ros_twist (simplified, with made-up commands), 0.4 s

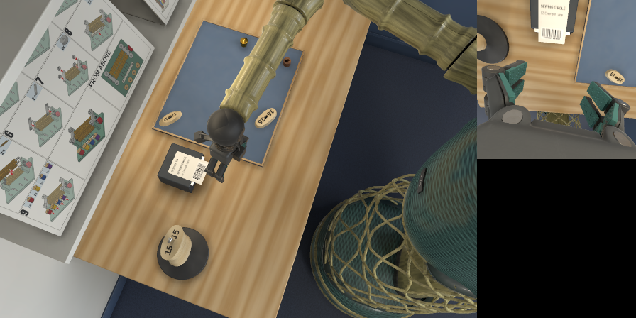R 677 38 217, 1 1 -100, -25 -97 -1, 104. Base. Camera 527 401 1369, 10 -31 -95, -95 -30 0

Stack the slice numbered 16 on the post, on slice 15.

twist: {linear: {x: -0.044, y: -0.190, z: -0.118}, angular: {x: -0.01, y: 0.00, z: -0.22}}
gripper: {position: 0.104}
cmd_vel: {linear: {x: 0.000, y: 0.000}, angular: {z: 0.000}}
